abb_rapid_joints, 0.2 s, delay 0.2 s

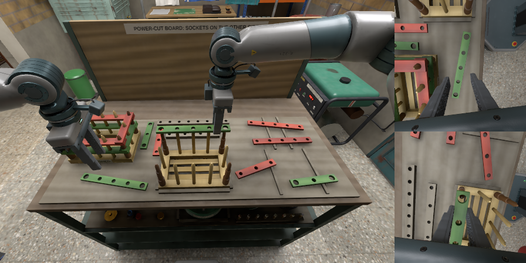R joints 106 26 -101 110 -79 82 -8, 555 -84 182, 1 1 -100, -100 0 -1, 27. L joints 94 63 -87 134 95 -93 -10, 449 286 164, 0 0 -100, -99 -14 0, 46. Torso joints 708. Base. Camera 149 -14 594, 68 -1 -73, -2 -100 -1
T_ROB_R: MoveAbsJ [105.9,26.2,-100.6,109.7,-78.8,82.0,-8.4], vmax, fine, tool0;
T_ROB_R: g_MoveTo 27.0;
T_ROB_L: MoveAbsJ [94.1,62.8,-87.1,134.0,95.4,-92.5,-10.5], vmax, fine, tool0;
T_ROB_L: g_MoveTo 46.0;
Set_torso [708.1];
Set_base [0.0,0.0,0.0];

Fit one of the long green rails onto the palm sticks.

T_ROB_R: MoveAbsJ [106.6,26.1,-101.4,109.7,-78.4,81.4,-8.6], vmax, fine, tool0;
T_ROB_R: g_MoveTo 0.0;
T_ROB_L: MoveAbsJ [87.3,63.2,-92.6,134.1,85.2,-86.5,-28.3], vmax, fine, tool0;
Set_base [0.0,0.2,0.0];
